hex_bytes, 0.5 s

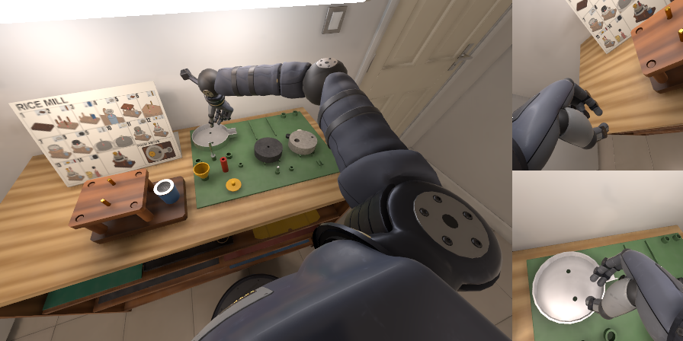R -171 429 594, -34 94 -6, 39 20 90, 24, tips 15 27 125, 23 66 126, 6 66 125, -10 40 66, -22 39 60. L -521 356 51, -12 99 -10, 60 0 -80, 6, tips 16 -31 123, 16 -61 124, 6 -43 73, -10 -40 65, -22 -39 59. Base. Head -34 52. Camera 549, 0 78 62, 100 0 0

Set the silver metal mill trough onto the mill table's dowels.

83BBEC94D75F9A6BA5C09800800800800800800800800800800800800800800800CD145F7688BE6A6B62DF07F98538227F279B82280180480D80480081080280180D800800800800800
